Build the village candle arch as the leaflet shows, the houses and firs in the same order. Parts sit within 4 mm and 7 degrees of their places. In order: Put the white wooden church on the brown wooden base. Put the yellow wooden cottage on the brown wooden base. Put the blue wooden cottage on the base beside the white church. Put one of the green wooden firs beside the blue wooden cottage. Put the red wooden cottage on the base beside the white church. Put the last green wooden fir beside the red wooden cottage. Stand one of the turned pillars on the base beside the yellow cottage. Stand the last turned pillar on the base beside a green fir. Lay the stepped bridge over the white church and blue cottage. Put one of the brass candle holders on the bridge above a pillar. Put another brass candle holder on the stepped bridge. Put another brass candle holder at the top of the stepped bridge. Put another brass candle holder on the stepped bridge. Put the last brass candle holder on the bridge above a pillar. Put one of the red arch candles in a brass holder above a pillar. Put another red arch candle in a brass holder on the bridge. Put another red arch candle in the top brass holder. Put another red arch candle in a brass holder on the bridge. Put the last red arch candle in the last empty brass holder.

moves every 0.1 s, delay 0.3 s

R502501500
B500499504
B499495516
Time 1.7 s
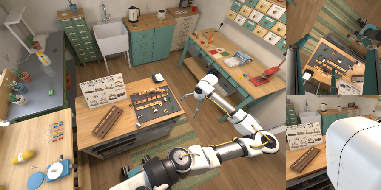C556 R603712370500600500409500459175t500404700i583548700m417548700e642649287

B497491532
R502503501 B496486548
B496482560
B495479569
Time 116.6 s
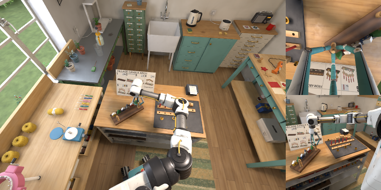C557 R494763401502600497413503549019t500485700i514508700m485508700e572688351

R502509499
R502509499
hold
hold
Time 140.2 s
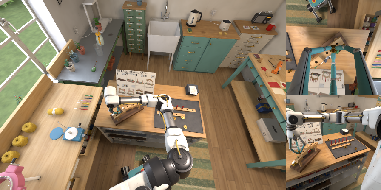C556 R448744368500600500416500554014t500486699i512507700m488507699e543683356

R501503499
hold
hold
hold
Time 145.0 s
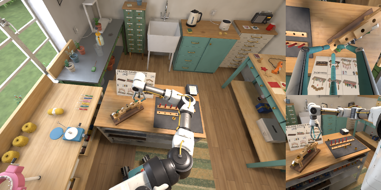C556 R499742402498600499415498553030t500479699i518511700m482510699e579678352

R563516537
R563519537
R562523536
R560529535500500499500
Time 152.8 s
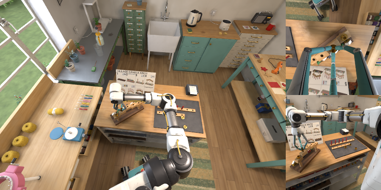C556 R457743376500600500415500553014t500487699i511507699m488507700e549682356

R502501499501500500500
R502503499504500500500
R502504497507500499500
R502505497507500499500
R502505498
R502506499
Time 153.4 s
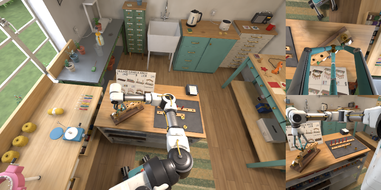C556 R457744376500600500415500553014t500487699i511507699m488507700e550682356

R502508499
R502508499
R502509499
R501508499
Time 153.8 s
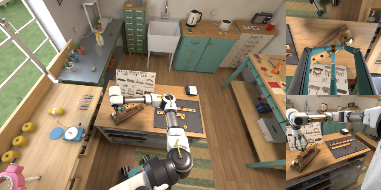C556 R458745376501600507415497553014t500487699i511507699m488507700e550683356

R502509499
R501507499
R502505499
hold
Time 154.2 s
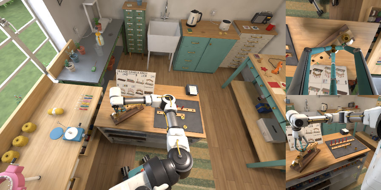C556 R458748376501600507415497553014t500487699i511507699m488507700e550684356

hold
hold
hold
Rt500500501i500499500m501500499
Rt500500501i500500501m501500500
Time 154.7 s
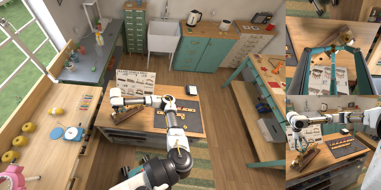C556 R458749376501600507415497553016t500486700i512507699m487507700e550685356

Rt500499500i501500500m499500500
R501500500t500499499i501500499m499501500
R501494500t500498499i501501499m498501500
R503486499t500497500i502501500m497501500
R511476499t500495500i505503500m495503500
R523470499t500495500
R541471499499500501500
R557476499
R569484498m500500499e556489494
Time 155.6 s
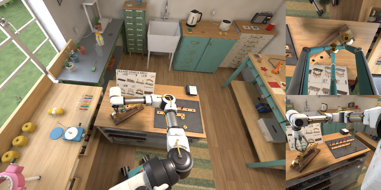C556 R458746376501600507415497553024t500482699i515509699m483509700e551683356

R574491498499500500500
R576496498
R576499498498500500500
R575501498
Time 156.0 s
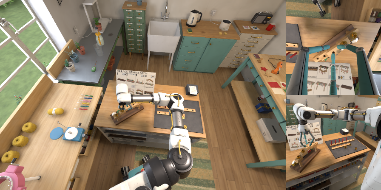C556 R473738376500600506415497553030t500479699i518511699m481510700e565680355

R575503498
R576504498
R576506498499500499500
R576507498
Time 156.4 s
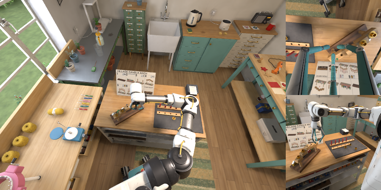C556 R496737376500600505415497553030t500479699i518511699m481510699e587677349

R575509497498500500500
R575511498
R575513498
R574516498499500500500
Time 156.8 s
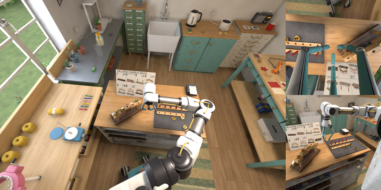C556 R516738376500600505415497553030t500479699i518511699m481510699e606674338

R573519498
R571524498499500500500
R570529498499500500500
R567535498
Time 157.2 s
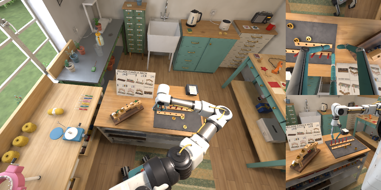C556 R542742375500600503415498553030t500479699i518511699m481510699e622667323

R564541498499500500500
R557548498
R550554499499500500500
R538557499
